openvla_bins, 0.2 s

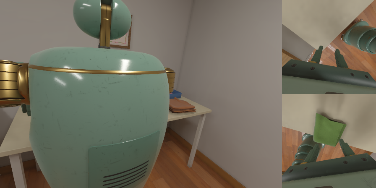R -202 85 979, -11 94 31, 49 -22 84, 66. L -581 92 732, -12 94 32, 86 26 -44, 40. Base. Camera 564, 11 -94 -31

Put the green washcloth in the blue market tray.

129 131 125 136 121 128 153 128 128 128 128 128 128 93 128 128 128
